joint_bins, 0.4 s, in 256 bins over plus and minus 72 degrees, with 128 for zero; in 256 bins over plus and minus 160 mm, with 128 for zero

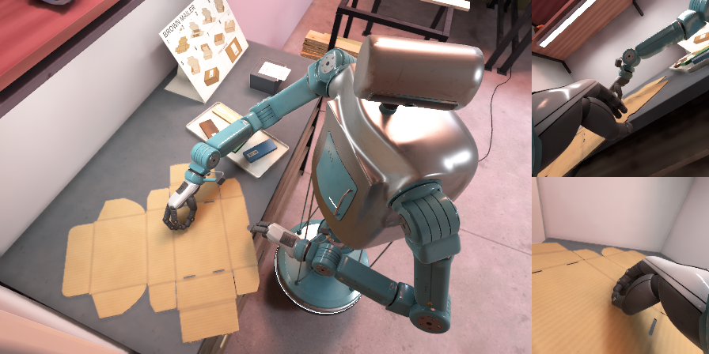R joints 41 22 -42 86 47 -43 24, 574 -37 15, 4 53 -85, 94 27 21, 8, tips 18 43 119, 20 57 122, 5 74 123. L joints -11 31 -32 128 10 -17 14, 355 45 19, 44 -51 -74, -64 40 -65, 20, tips 15 -29 124, 21 -64 125, 4 -64 126. Torso joints 317. Base. Camera 499 443 957, -19 -52 -83, -96 26 5

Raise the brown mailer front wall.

128 128 128 128 128 128 128 93 126 108 134 128 141 131 127 127 131 135 138 126 123 136 134 131 54 128 128 128 128 128 128 128 128 128 128 128 128 128
